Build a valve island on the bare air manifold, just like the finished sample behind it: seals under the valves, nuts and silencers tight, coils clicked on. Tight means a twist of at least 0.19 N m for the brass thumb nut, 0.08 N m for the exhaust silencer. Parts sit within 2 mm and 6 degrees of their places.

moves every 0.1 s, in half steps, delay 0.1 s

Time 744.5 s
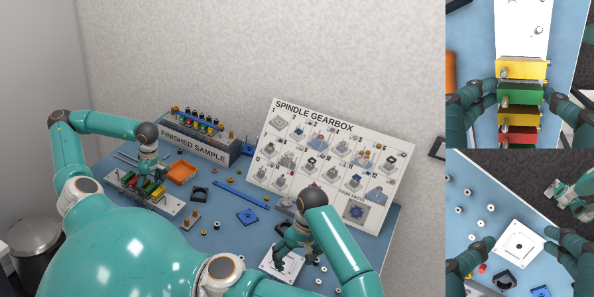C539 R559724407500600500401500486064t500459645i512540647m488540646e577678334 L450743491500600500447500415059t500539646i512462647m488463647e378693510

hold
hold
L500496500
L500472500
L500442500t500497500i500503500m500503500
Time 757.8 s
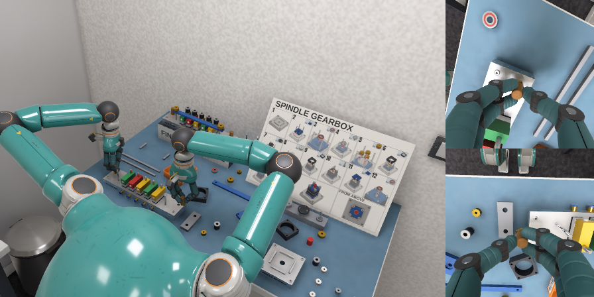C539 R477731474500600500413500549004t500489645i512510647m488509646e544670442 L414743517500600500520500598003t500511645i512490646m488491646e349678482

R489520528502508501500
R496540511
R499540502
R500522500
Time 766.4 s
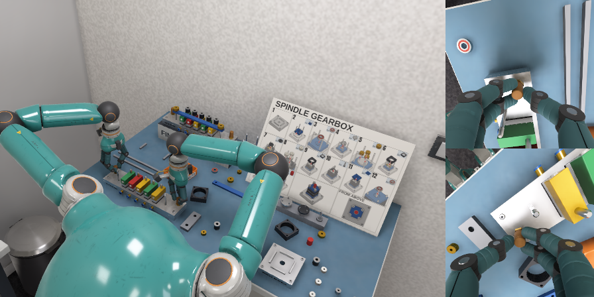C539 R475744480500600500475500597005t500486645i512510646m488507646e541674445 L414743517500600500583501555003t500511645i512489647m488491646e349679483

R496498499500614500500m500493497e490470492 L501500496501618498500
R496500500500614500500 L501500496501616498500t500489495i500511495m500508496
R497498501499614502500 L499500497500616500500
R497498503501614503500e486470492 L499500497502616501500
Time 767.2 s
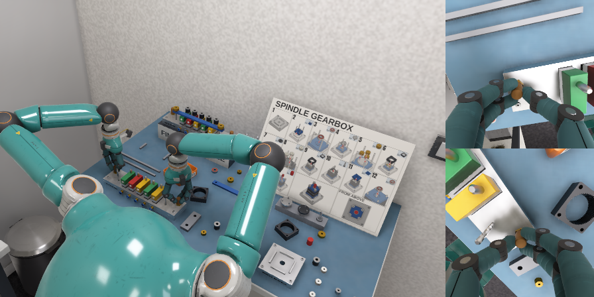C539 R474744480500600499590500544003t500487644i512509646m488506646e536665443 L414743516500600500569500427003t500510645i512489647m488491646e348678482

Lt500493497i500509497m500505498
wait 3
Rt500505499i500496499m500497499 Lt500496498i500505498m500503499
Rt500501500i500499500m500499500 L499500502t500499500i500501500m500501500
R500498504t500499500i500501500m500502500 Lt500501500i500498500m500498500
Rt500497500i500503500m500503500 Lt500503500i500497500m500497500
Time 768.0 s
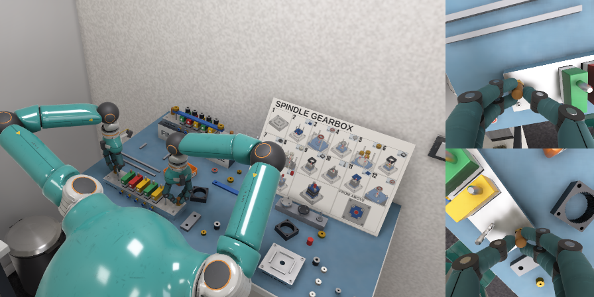C539 R474743480500600500590500543006t500486645i512510646m488507646e537664442 L414743516500600500569500427006t500512646i512488647m488490647e348678482

R499500502500474500500t500497499 L499500502500474500500t500504500i500496500m500496500
R499500502500428500500 L501500503500428500500t500505500i500495500m500495500
R502500501500396500500t500500499m500502500e513522505 L501500503500394500500t500503500
R502500501500386500500t500502500 L501502503498384499500i500499500
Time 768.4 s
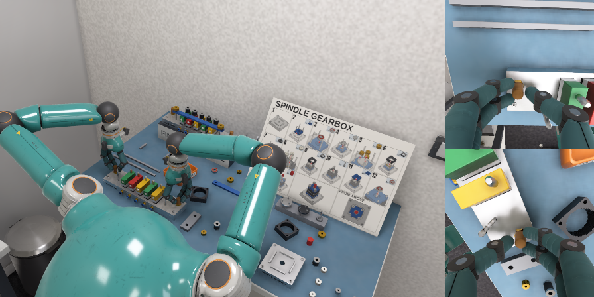C539 R474743480500600500563500578011t500483644i512513646m488510646e538668443 L414743516500600500594500465015t500517646i512484647m488485647e349678482

R500500500501384498500 L499500502498384499500
R500502500500386500500m500500499e508526507 L499500502499384502500i500501499e499506504
R502502501500386500500 L499500502499382502500
R502500501501386498500 L499500502500382500500
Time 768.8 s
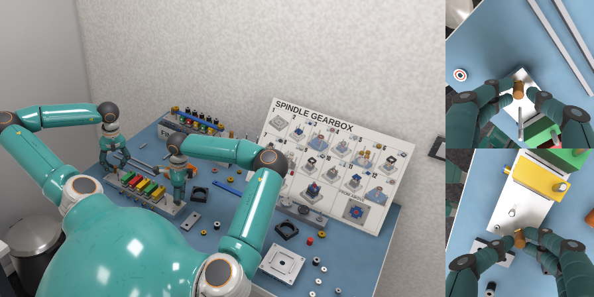C539 R474743480499600500483500599010t500484645i512513646m488511645e540673445 L414743517500600500587500549016t500517646i512484647m488484647e349679482

R502500501501386498500t500498500i500496500m500497501e507522505 L497500501498382499500t500494500i500505500m500505500
R500500500500386500500m500498501 L497500501500384500500
R502500501500410500500t500498501i500496500m500497501 L499500502500408500500t500494500i500505500m500506500
R503500499500456500500i500495500m500496500 L501500503500456500500t500499500i500505500m500506500
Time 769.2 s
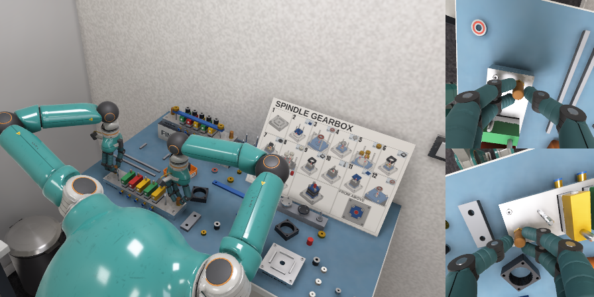C539 R475743480499600500418499558010t500483645i512511647m488509646e542678446 L414743517500600500526500597007t500513646i512488647m488488647e348678482

R501500498500514500500i500501500m500495500e496490499 L500500500500514500500i500501500m500506500
R501500498498570499500t500503499i500497499m500498499 L503500499500572500500t500495498i500503499m500503499
R501500498498604499500t500508497i500494497m500495497 L503500499500606500500t500490496i500506497m500505497
R499502497500614500500t500511495i500491496m500492495e494474493 L503502499500614500500t500486494i500509496m500506496
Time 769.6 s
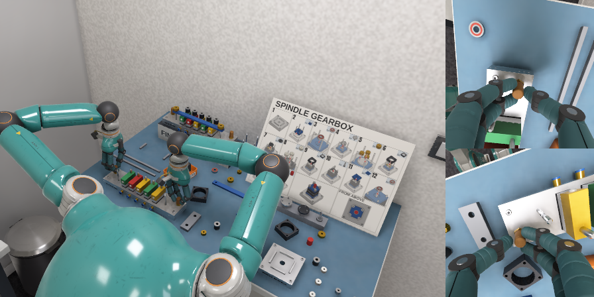C539 R474743480499600500438500579008t500484645i512510647m488508647e542677446 L414743517500600500553500585005t500512646i512488647m488491647e349678482

R498500499500614500500 L503500499500614500500i500510495m500507496
R498500499500614500500t500509497i500492497m500491497 L501500496502616501500i500510496
R498500499500614500500t500508497m500491497e490474494 L501500496503618499500m500508496
R498498499500612500500 L499498497501616498500m500508497
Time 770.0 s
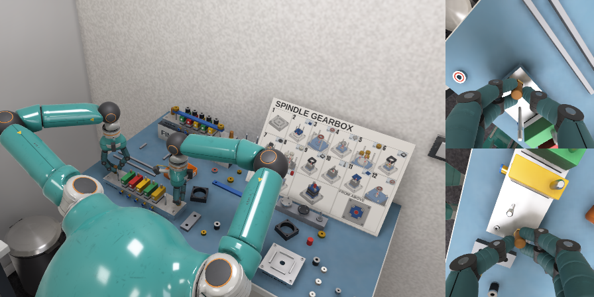C539 R474744480500600500528500596004t500486644i512508646m488507646e539670444 L415743516500600500600500505003t500510645i512489647m488491646e349678482

R497500501499616502500 L499498497500618500500
R497500501499614502500e486472492 L499498497500618500500e497506501
R497498501502590501500t500504498i500496498m500496498 L498498499500592500500t500494497i500505498m500504498
R497500501500544500500t500501500i500501500m500501500 L497500501501546498500t500501500i500501500m500500499
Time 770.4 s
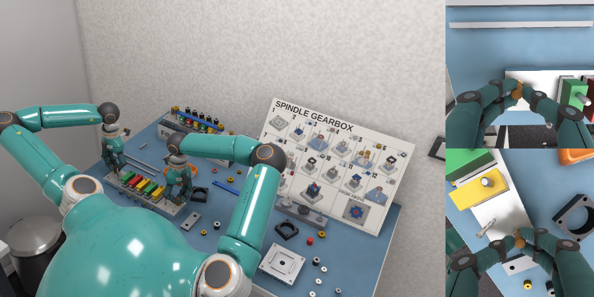C539 R474744480500600500587500549004t500486644i512508646m488507646e537665443 L414743516500600500573500432003t500510645i512489647m488491646e348679482

R499500502t500498500i500502500m500501500 Lt500501500i500498500m500498500
Rt500497500i500503500m500502500 Lt500502500i500497500m500497500
R499500502502474501500t500497500m500502500 L501500503499474502500t500503500i500496500m500496500
R500500500502430501500 L501500503499428502500t500503500i500496500m500496500
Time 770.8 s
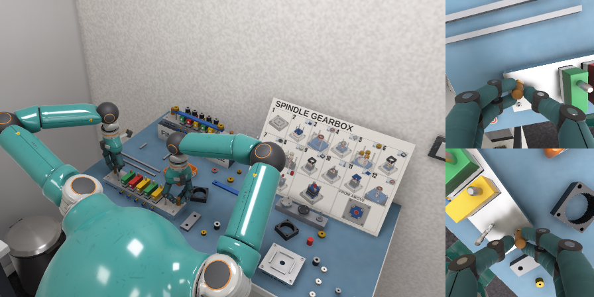C539 R474744480500600500586500550009t500483644i512511646m488509647e537665443 L414743516500600500574500433009t500514646i512486647m488488646e348679482

R502500501501398498500t500501500m500502500e510522506 L502500501500394500500t500503500i500498500m500496500
R502500501501388498500t500503500 L501500503500384500500m500498500
R500500500500384500500i500502500m500502500 L499500502500382500500
R502502501500386500500i500503500m500502500e510526506 L499500502498384499500
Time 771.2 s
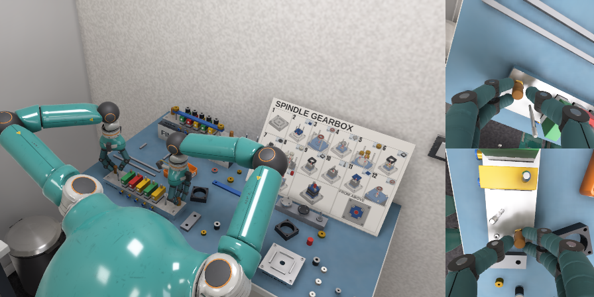C539 R474743480499600500524500597010t500485645i512512646m488511647e540671444 L414743517500600500600500508015t500517646i512484647m488485646e349678482

R502500501501386498500m500502500 L499500502500384500500
R502500501501386498500 L499500502500382500500
R502502501500386500500t500498501i500496501m500495500e507522505 L499500502500384500500t500494500i500505500m500504501
R502502501500384500500 L497500501498382499500
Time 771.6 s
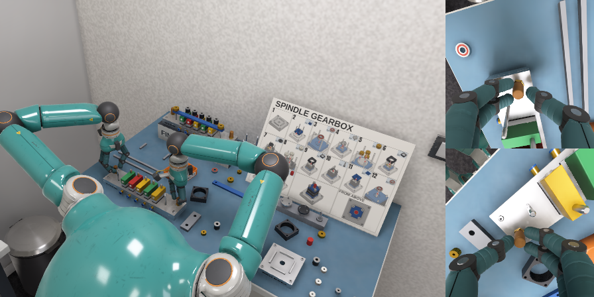C539 R474744480500600500453500588012t500485645i512514646m488513647e541675445 L414743517500600500567500574015t500517646i512484647m488485646e349678482

R500498500501410498500m500495500 L497500501497408501500t500494500i500505500m500504500
R501500498499456497500i500497500m500494500 L499500502499456502500t500499500i500506500m500506500
R501500498500514500500t500504499i500497498m500498499 L502500501500514500500i500501499m500506499
R501500498500570500500t500508497i500494497m500496497e498480495 L503500499501572498500t500496498i500503499m500502499
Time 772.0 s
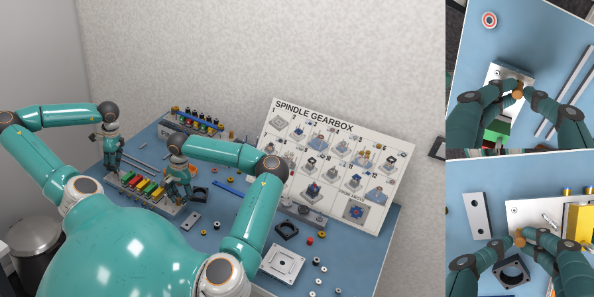C539 R475743480500600500416500555009t500483646i512511648m488507647e542678446 L414743517499600500523500597006t500513646i512489648m488489647e349678482

R501500498500604500500t500511496i500491496m500493496 L503500499500606500500t500490496i500506497m500504497e499506504
R498500499499616502500t500510496i500491496m500491496 L503502499502616501500t500487494i500510496m500506497
R498500499499614502500i500491496e494476493 L503500499500616500500t500486494i500511495m500507497
R498500499500614500500 L501500498500616500500
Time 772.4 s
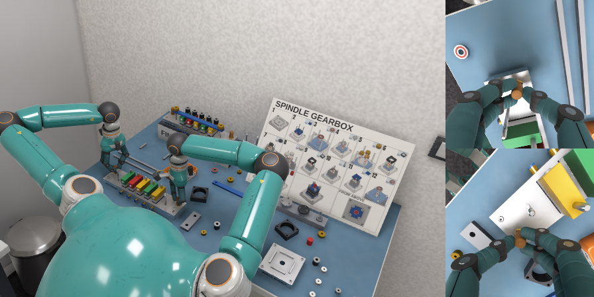C539 R475744480500600500476500597004t500487644i512509646m488507646e541675445 L415743517500600500583500555003t500510645i512489647m488491646e349679483

R498498499500614500500 L499500497501616498500t500488495
R497498501499614502500 L499498497501618498500
R497500501499614502500t500509496e486470492 L499500497500618500500
R497498501500614500500 L499500497502618501500
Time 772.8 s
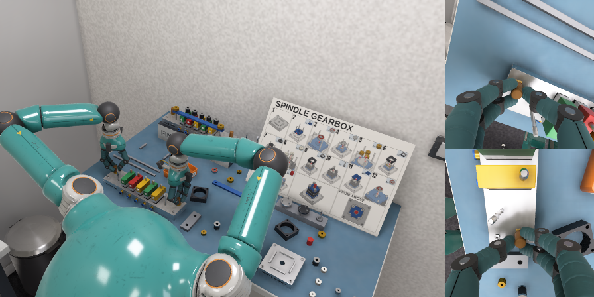C539 R474744480499600500557501582003t500487644i512508646m488506646e539670444 L415743516500600499596500472003t500510645i512489647m488491646e349678482

R497498503500590500500 L499500497501592498500
R497498501500544500500 L500500500501544498500
L500500500500512500500t500490496i500510497m500506498
Lt500492497i500509497m500505498
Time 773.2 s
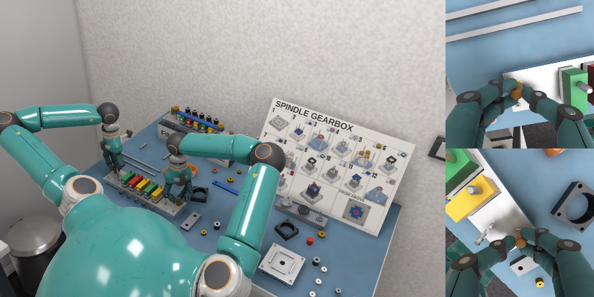C539 R474744480500600500590500543003t500487644i512509646m488506646e537665443 L414743516500600500569500427003t500510645i512489647m488491646e348678482

Li500508497
Rt500505498i500496498m500496498 Lt500496498i500504498m500502499
R499498502t500501500i500499500m500499500 L499500502t500499500i500500499m500501500
Rt500498500i500501500m500501500 Lt500501500i500499500m500499500
Rt500497500i500503500m500503500 Lt500502500i500497500m500497500
R501500503502474501500t500497500 L499500502500474500500t500504499i500496500m500496500
R501500503502430501500t500498500m500502500 L501500503500428500500t500505499i500495500m500494500
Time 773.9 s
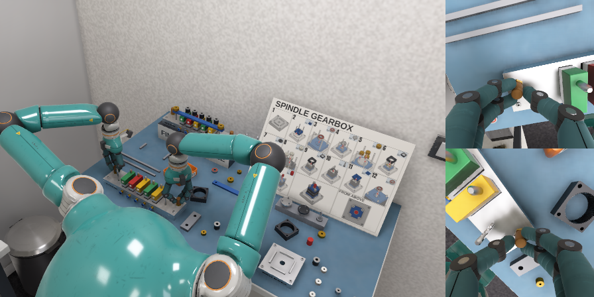C539 R474743480500600500589500546008t500485645i512511646m488509646e537666443 L414743516500600500570500429008t500513646i512486647m488489646e348678482

R500500500500396500500t500501500m500501500e510524508 L501500503500396500500t500505500i500497500m500495500
R500502500499386497500t500502500i500501500 L501500503500384500500t500502500i500499500m500497500
R500500500501386498500 L499500502500382500500i500501500m500499500e499504502
R503502499500386500500 L499502502498384499500
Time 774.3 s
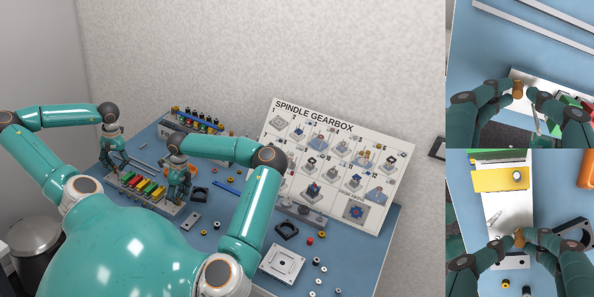C539 R474743480500600500544500590010t500484645i512512646m488510646e539670444 L414743516500600500599500486016t500517645i512483647m488484646e349678482

R502500501500386500500t500502500e509520504 L501500503498384499500
R502500501500386500500t500502499 L499500502499382502500
R500500500501386498500t500499500i500496500m500496500 L497500501499384502500t500495500i500506500m500505500
R502502501501388498500e505518504 L497500501500384500500
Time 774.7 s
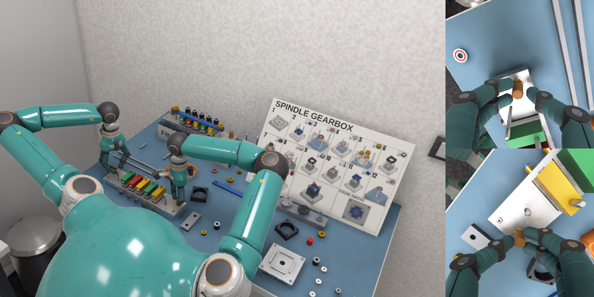C539 R474743480499600500462500592010t500485645i512513646m488510646e541675445 L414743517500600500574500567016t500517645i512484647m488484646e349678482

R502500501500410500500i500496500m500495500 L499500502500408500500t500495500i500506500
R503500499498456499500i500500499m500500499 L499500502500454500500t500500499i500506500m500505500
R501500498500514500500t500504499i500497499m500498499 L501500503500514500500t500501500i500501500m500505500
R501500498500570500500t500508497i500493497m500494497 L502500501500572500500t500499500i500502499m500501500
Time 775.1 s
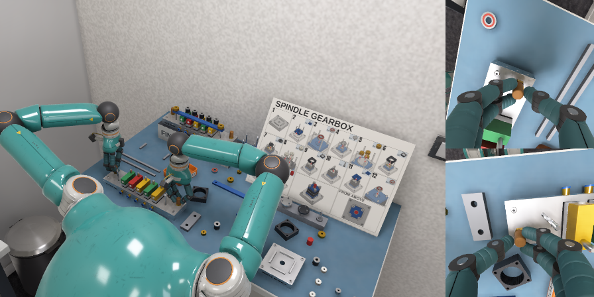C539 R475744480500600500417500555008t500484645i512511647m488508646e542678446 L414743517500600500522500597007t500514645i512489648m488489647e349678482

R499500497500602500500t500511496i500491497m500492497e495482496 L503500499500606500500t500494498i500505497m500503498
R498500499500612500500m500491496 L503500499500616500500t500490496i500510496m500505497
R498500499500614500500i500492497e491474494 L503500499501616498500t500488495i500512495m500508496
R498500499499614502500i500492497 L503500497501616498500
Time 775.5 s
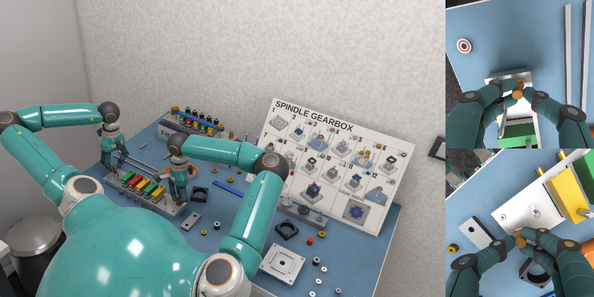C539 R475744480500600500466500594004t500487644i512509646m488506646e541675445 L414743517499600499577501563005t500512645i512489647m488490646e349678482

R497500501499616502500e490470492 L501498496503618499500t500490496
R497500501500614500500 L501498496502618501500
R496498500500614500500 L499498497500618500500
R497500503500612500500 L499500497500616500500e497506501
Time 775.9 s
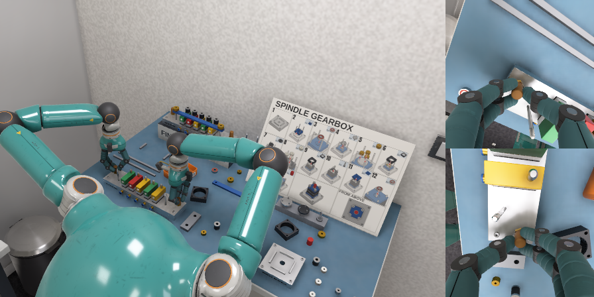C539 R474744480500600500548500588003t500487644i512509646m488506645e539669444 L415743516500600500598500482003t500511645i512489647m488491646e349678482

R497500503502588501500t500504499i500496499m500496499 L499498497500590500500t500495498i500506498m500504499
R499498504502546501500t500499500i500499500m500500501 L500498500500546500500t500499500i500499500m500500501
Rt500498500i500501500m500501500 L499500502t500501500i500498500m500499500
Rt500497499i500503499m500502499 Lt500503500i500497500m500497500
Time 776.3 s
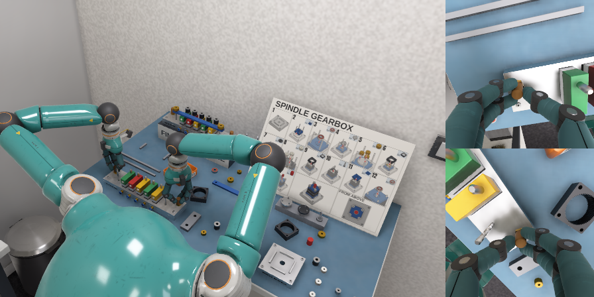C539 R474744480500600500590500544005t500486645i512509647m488507646e537665443 L414743516499600500569500428005t500511645i512489647m488490646e348679482

R499500502500474500500t500498499m500503499 L499500502500474500500t500504499i500497499m500496499
R499500502500428500500t500498500i500502500e507516505 L501500503500428500500i500497500
R501500503500394500500t500501500 L501500503498394499500
R502500501500386500500t500503500 L501500503498384499500t500501500i500498500m500498500
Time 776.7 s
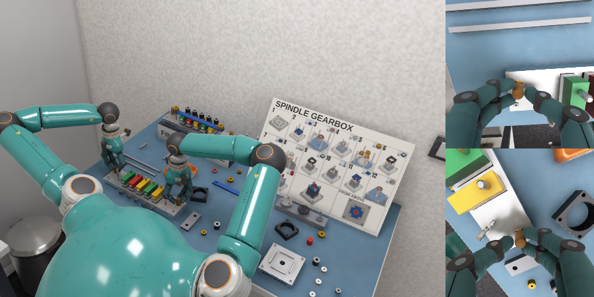C539 R474744480500600500570500571011t500483644i512512646m488510646e538668444 L414743516500600500589500455012t500515645i512485647m488486646e349679482

R500500500500386500500e509522506 L499500502500382500500t500501501
R500500500501386498500t500502500 L499500502500384500500
R502500501501384498500t500502500 L499500502500384500500m500499501
R502502501500386500500 L499502502499384502500
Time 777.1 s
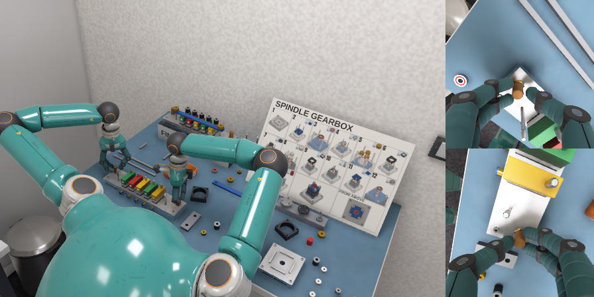C539 R474743480500600500504500600010t500485644i512512646m488510646e540672445 L414743517500600500596500529015t500516645i512484647m488485646e348679482

R502502501500388500500t500497501i500496500m500497501e507522505 L499500502499384502500t500495500i500506500m500504501
R502500501500386500500 L497500501500382500500m500505500
R500500500501412498500i500496500m500497501 L497500501500410500500t500495500i500506500m500506500
R501502498500456500500i500501500m500496500 L499500502500454500500t500499500i500506500m500506500
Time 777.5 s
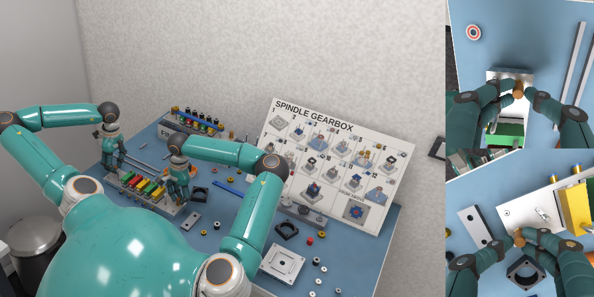C539 R475743480499600500422499563010t500483645i512511647m488508647e542679446 L414743517500600500532500595008t500513646i512488647m488488647e349678482

R503500499500512500500t500504499i500497499m500498499e499490497 L501500503500514500500i500501500m500506500
R501500498500570500500t500509497i500494497m500495497 L502500501500572500500t500495498i500504498m500503498
R499500497500604500500t500512496i500490496m500492496 L503500499500606500500t500490496i500507496m500506496
R499500497499614502500e496478494 L503502499500614500500t500487495i500511495m500507496
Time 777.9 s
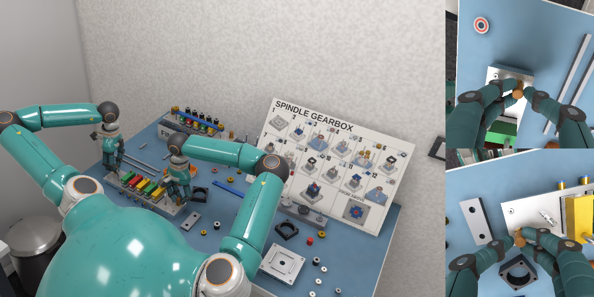C539 R475744480500600501438499579005t500486644i512509646m488507646e541676446 L414743517500600500553500585005t500512646i512489647m488491647e349678482

R498500499499614502500m500492497 L503500499501616498500t500488495
R498500499500614500500t500508497 L501498496501616498500m500508497
R498500499500614500500e487472495 L501500496502618501500e497506501
R497500501499614502500t500509497 L501500496502618501500
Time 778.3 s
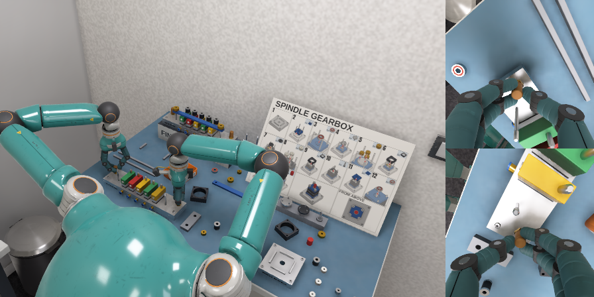C539 R474744480500600500518500598004t500487644i512509646m488506646e540671444 L415743517500600500599500515003t500511645i512489647m488491646e349678482

R497498501499614502500 L499498497500618500500
R497498501500614500500e486472492 L499500497500618500500
R497500503500590500500 L499500497500592500500
R497500501500544500500 L501500498501546498500
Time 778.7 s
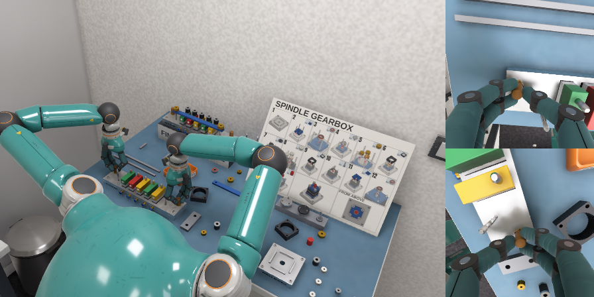C539 R474744480500600500584500554003t500487645i512509646m488506646e537666443 L414743516499600500577501436003t500510645i512489647m488491646e348679482

R499500502502512501500 Lt500492496i500510496m500507497
Ri500491497m500491496 Lt500491496
Lt500490495i500511495m500509496
Rt500504498i500495498m500495498 L500500500t500495498i500506498m500504498
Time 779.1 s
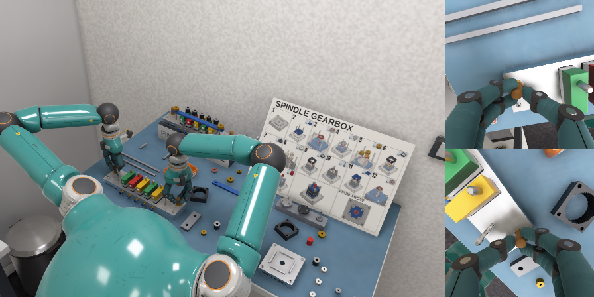C539 R474744480500600500590500543004t500486645i512509646m488507647e537665443 L414743516500600500569500427005t500511646i512489647m488490647e348679482

Rt500501500i500500499m500500501 L499500502t500500501i500500501m500500501
Rt500499500i500502500m500502500 Lt500501500i500498500m500498500
R501500503t500497500i500503500m500503500 Lt500502500i500497500m500497500
R501500503500474500500t500496500i500503500m500504500 L501500503499474502500t500503499i500496499m500496499
R501500503500428500500m500503500e507514505 L501500503497428501500t500504500i500496500m500496500
R502500501500398500500t500499500m500502500 L501500503498396499500t500503500i500497500m500497500
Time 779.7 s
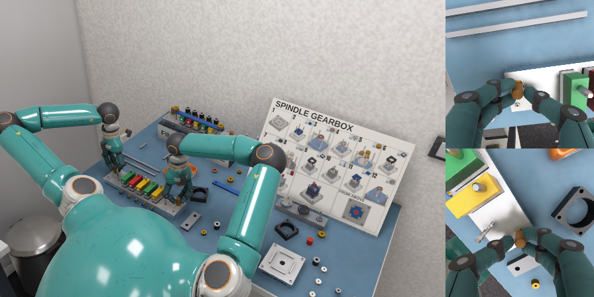C539 R474744480500600500583500556011t500483645i512512646m488510647e537666443 L414743516499600500579500438010t500514645i512486647m488487646e348679482

R500500500500386500500t500502500 L499500502500384500500m500498500
R501502498501386498500t500502500i500502500m500505500e510528508 L499500502500384500500
R500500500501388498500t500501500i500503500 L499500502500384500500t500501500
R500500500498386499500i500502500 L499500502500382500500i500501500e499506502
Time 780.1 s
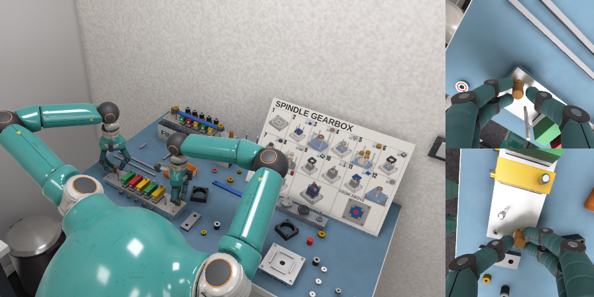C539 R474743480500600501504499600013t500484645i512514646m488514647e540673445 L414743517500600500596500529015t500516646i512483647m488485646e349678482

R502502501498386499500e507522505 L499500502499382502500
R502500501501386498500t500499501i500495500m500495500 L499500502500384500500t500495500i500506500m500505500
R502500501501384498500 L497500501498382499500
R500500500500410500500m500495500e503514503 L497500501498408499500t500495500i500506500m500505500
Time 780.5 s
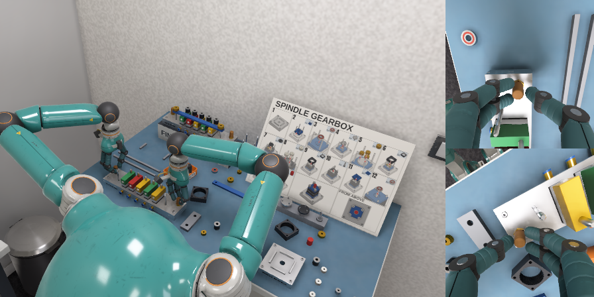C539 R475744480500600500427500568012t500483646i512512647m488512647e541678446 L414743517500600500539500592009t500514646i512487647m488487647e348679482

R502500501500458500500i500495500m500494500 L501500503500456500500t500499500i500506500m500505500
R503500499500514500500i500495500m500495500 L502500501500514500500t500500499i500501499m500505500
R501500498500570500500i500500499m500494500 L502500501500572500500t500496498i500504498m500502499
R501500498500602500500t500504499i500498499m500498499 L504502500502606501500t500491497i500507497m500504498
